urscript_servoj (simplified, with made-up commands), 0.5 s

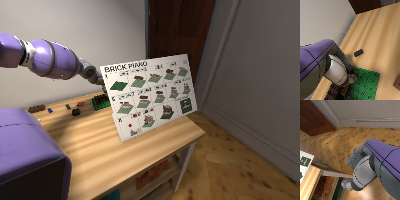R joints 108 74 -37 91 -70 91 -118, 508 -315 271, -14 81 -56, 86 -19 -48, 37, tips 15 21 124, 24 73 125, 6 72 125, -10 40 66. L joints 9 115 -7 84 102 -24 25, 528 569 38, 0 1 -100, -93 -35 0, 4, tips 16 -33 124, 17 -58 125, 7 -45 63, -10 -43 56. Torso joints 261. Base. Head 35 35. Camera 201 50 400, 67 47 -57, 57 -82 0
right: servoj([1.8809, 1.2868, -0.6405, 1.5873, -1.2200, 1.5798, -2.0561])
right: rq_move(157)
right: set_thumb([0.015, 0.021, 0.124])
right: set_index([0.024, 0.073, 0.125])
right: set_middle([0.006, 0.072, 0.125])
right: set_ring([-0.010, 0.040, 0.066])
left: servoj([0.1646, 1.9993, -0.1236, 1.4715, 1.7740, -0.4150, 0.4413])
left: rq_move(246)
left: set_thumb([0.016, -0.033, 0.124])
left: set_index([0.017, -0.058, 0.125])
left: set_middle([0.007, -0.045, 0.063])
left: set_ring([-0.010, -0.043, 0.056])
set_torso([0.261])
set_base([0.000, 0.000, 0.0000])
set_head([0.6091, 0.6114])

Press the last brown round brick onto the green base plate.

right: set_thumb([0.015, 0.020, 0.124])
right: set_index([0.024, 0.072, 0.126])
right: set_middle([0.007, 0.073, 0.125])
left: servoj([0.1303, 1.9880, -0.1048, 1.4569, 1.7705, -0.4017, 0.4362])
left: rq_move(255)
left: set_thumb([0.018, -0.049, 0.119])
left: set_index([0.019, -0.043, 0.119])
set_base([0.000, 0.000, 0.0001])
set_head([0.6065, 0.6114])
